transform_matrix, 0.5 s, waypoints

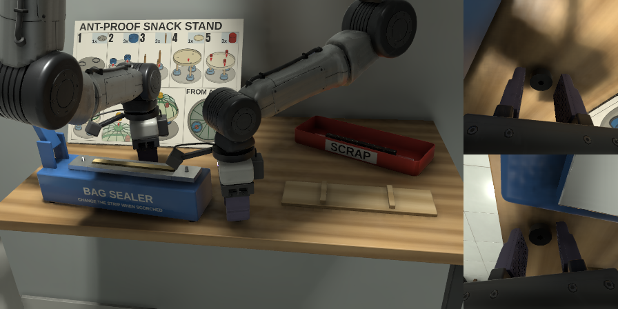R 11 54 28, 0 0 -100, 90 -43 0, 38. L 267 114 28, 0 0 -100, 94 -33 0, 38. Base. Camera -597 407 488, 77 -44 -45, -52 -85 -5
right matrix: 0.427 0.904 -0.002 0.011 0.904 -0.427 -0.003 0.054 -0.004 -0.001 -1.000 0.028; gripper: 0.038
left matrix: 0.334 0.942 0.000 0.267 0.942 -0.334 0.000 0.114 0.000 0.000 -1.000 0.028; gripper: 0.038
base: 0.000 0.000 0.000

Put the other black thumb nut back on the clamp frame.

right matrix: 0.427 0.904 -0.002 0.011 0.904 -0.427 -0.002 0.054 -0.003 -0.002 -1.000 0.019; gripper: 0.018
left matrix: 0.335 0.942 0.001 0.266 0.942 -0.335 0.000 0.114 0.000 0.001 -1.000 0.020; gripper: 0.018
